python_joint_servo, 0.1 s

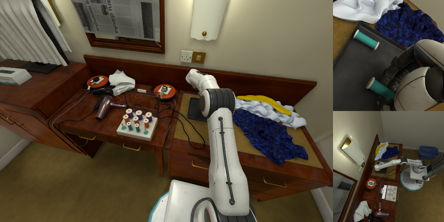R joints -13 56 60 -64 99 93, 738 23 32, -1 0 -100, -19 -98 0, 17, tips 22 46 176, 34 84 178, 9 84 178, -14 57 87, -30 57 78. Torso joints 434. Base. Head 13 48. Camera 20 174 747, 65 15 -74, 22 -98 0
arm.servo_j([-0.226, 0.971, 1.054, -1.118, 1.734, 1.627])
arm.gripper.move(0.017)
arm.move_thumb(0.022, 0.046, 0.176)
arm.move_index(0.034, 0.084, 0.178)
arm.move_middle(0.009, 0.084, 0.178)
arm.move_ring(-0.014, 0.057, 0.087)
arm.move_little(-0.030, 0.057, 0.078)
torso.move(0.434)
base.move(0.000, 0.000, 0.000)
head.move(0.221, 0.836)

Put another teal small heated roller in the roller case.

arm.servo_j([-0.251, 0.918, 1.079, -1.163, 1.784, 1.559])
arm.gripper.move(0.003)
arm.move_thumb(0.023, 0.054, 0.174)
arm.move_index(0.033, 0.081, 0.176)
arm.move_middle(0.009, 0.080, 0.176)
arm.move_ring(-0.014, 0.058, 0.083)
arm.move_little(-0.030, 0.057, 0.075)
